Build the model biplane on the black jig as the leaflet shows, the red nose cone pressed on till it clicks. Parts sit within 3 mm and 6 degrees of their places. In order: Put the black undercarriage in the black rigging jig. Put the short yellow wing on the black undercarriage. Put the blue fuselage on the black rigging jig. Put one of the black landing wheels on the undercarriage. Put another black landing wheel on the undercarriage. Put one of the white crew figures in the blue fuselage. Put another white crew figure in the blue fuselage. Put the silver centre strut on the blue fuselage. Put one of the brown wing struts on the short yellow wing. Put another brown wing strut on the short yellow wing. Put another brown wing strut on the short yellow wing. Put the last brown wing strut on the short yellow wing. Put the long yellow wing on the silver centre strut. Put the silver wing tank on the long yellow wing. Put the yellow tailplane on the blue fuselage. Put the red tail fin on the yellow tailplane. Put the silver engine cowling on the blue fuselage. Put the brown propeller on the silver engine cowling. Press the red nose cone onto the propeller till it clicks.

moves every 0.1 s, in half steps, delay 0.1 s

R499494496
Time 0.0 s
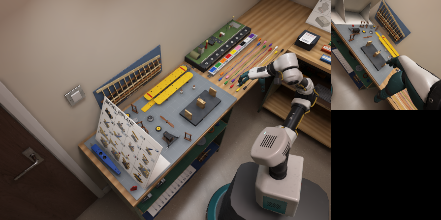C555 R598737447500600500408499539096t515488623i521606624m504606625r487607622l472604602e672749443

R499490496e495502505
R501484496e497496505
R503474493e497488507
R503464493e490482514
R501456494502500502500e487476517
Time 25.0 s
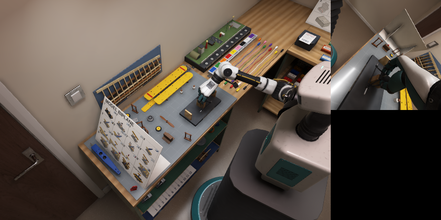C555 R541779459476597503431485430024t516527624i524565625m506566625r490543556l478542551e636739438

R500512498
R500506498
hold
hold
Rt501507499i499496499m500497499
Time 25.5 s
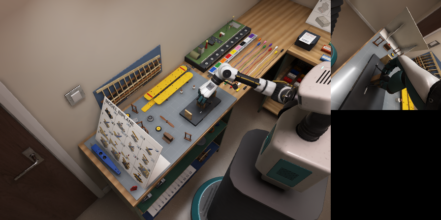C555 R541781459476597504431485429023t516527624i524565625m506566625r490543556l478542551e636740437

Rt501500500i501500500m500499500
Rt500498500i500502500m500502500
Rt500496500i500504500m500504500
Rt500496500i500504500m500505500
hold
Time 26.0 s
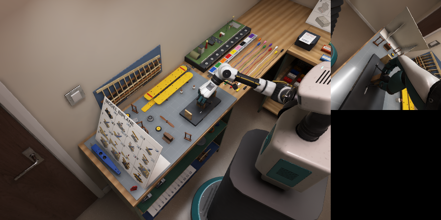C555 R541781459476597504431485429031t516523624i524569625m506570625r490543556l478542551e636740437

hold
hold
R500492498
R500484498
R498474498t500501500i500502500r500499502l500499501
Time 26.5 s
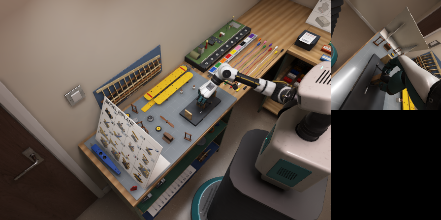C555 R541780459476597504431485429034t515522624i524570625m506572625r490543556l478542551e636740437

R497470496t500501500r500497503l501498505
R497472496t499500500r500498506l501499504
Rt500499500r500499504l501498504
R500494498r500500503l501499504
Rt500499500r500500502l500499504
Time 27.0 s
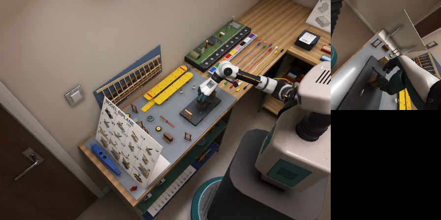C555 R541776459476597503431485429035t515522624i524572625m506572625r490540562l479539556e637738439

Rr500500502l500501503
R498496498t500504500i500495500m500495500r500500504l500500502
R495494505500504498500
R488488510499508496500
R477484520499514494500t499500500m500499500
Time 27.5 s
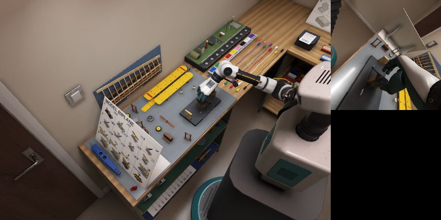C555 R540775460477597504429486431028t515525624i524568625m506567625r490540566l479539560e636738439

R467478530497518494500t500504499i499497499m500497499r500500499l500501499
R457476543497524492500t500502500i500499500m501500500r499500500l501500500
R448476550496530491500t500503499i500498499m500498499r500500499
R443482555496534489500t500507499i500496500m500496499r500500497l500500498
R440488558494536489500t500499501i500501500m500501500r500500501l500501500
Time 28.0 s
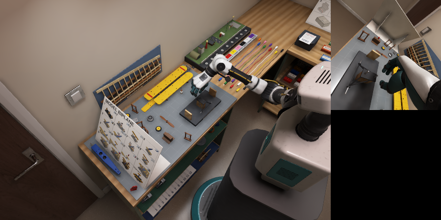C555 R530771471485599504415489449021t515529623i524565625m506565625r490540565l479539559e619742438

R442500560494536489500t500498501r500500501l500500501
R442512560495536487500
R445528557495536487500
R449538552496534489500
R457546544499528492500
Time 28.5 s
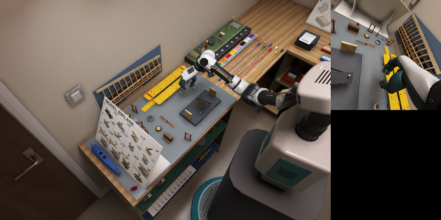C555 R516776485496600501403497477025t515527624i524567625m506567625r490540566l479539560e595740436

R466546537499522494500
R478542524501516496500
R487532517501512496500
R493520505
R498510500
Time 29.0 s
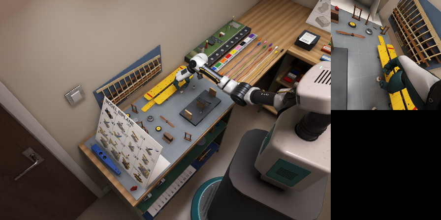C555 R510785491501600500401501489025t515527624i524567625m506567625r490540566l479539560e584736435

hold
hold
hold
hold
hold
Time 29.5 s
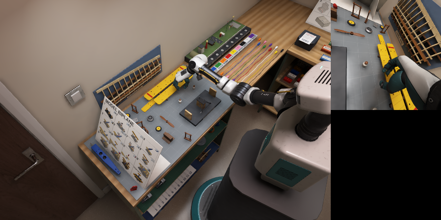C555 R510786491501600500401501489025t515527624i524567625m506567625r490540566l479539560e584736435

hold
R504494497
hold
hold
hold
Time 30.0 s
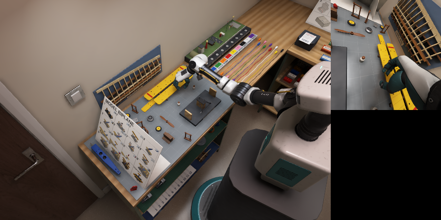C555 R510786491501600500401501489025t515527624i524567625m506567625r490540566l479539560e584737435

R500496498500504500500t500493500i500506500m500507500
R498496500500508500500t500482500i500518500m500518500
R494496501500514500500t500480500i500519500m500519500
R491494504500520502500i500514500
R487494506500528502500m500506500
R485494509500534500500t500498500
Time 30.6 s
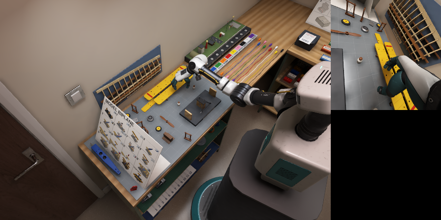C555 R509786493500600500400500500064t515507624i524586625m506586625r490540566l479539560e584738433

R485496509500538500500
R484496511502538500500
R486496511502538500500
R484494511502538500500
R486494513502540500500
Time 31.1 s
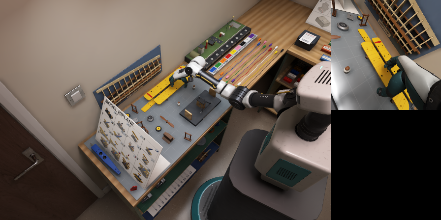C555 R505785496500600500405500532066t515506624i524587625m507587625r490540566l479539560e581739429

R484494511500540500500
R486496511500538500500
R485498509502534500500
R487502508502530500500
R491506506502526500500
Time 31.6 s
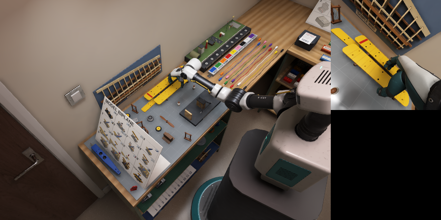C555 R501785499500600500420500560066t515506624i524587625m507587625r490540566l479539560e575738426

R495508505500518500500
R498510502500512500500
R498508500
R499508496
hold
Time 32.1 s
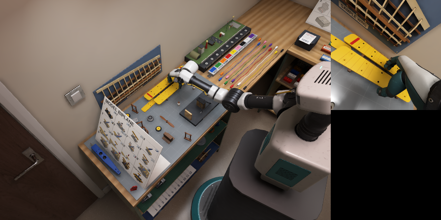C555 R500788501500600500428500569066t515506624i524587625m507587625r490540566l479539560e572737425

hold
hold
hold
R502496498
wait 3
R502504498
R502512498502502498500
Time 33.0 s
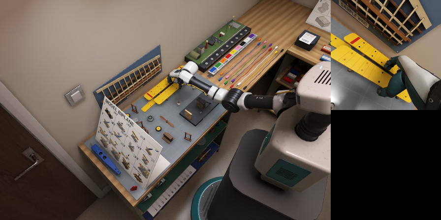C555 R500789501500600500428500569066t515506624i524587625m507587625r490540566l479539560e572737425

R501522496
R499522496
R501522496
R502514498
R502508498
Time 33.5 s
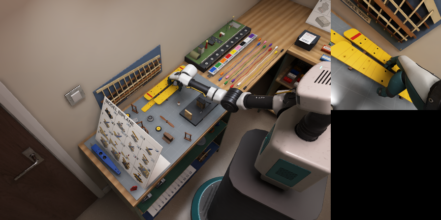C555 R499795500501600500428500570066t515506624i524587625m507587625r490540566l479539560e571736425

hold
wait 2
Rt500512500i500488500m500488500
Rt500505500i500497500m500498500l500500499
Rt500510500i500496500m500496500r500500498l500500498
Rt501516498i499494499m500494498r500500497l501500497
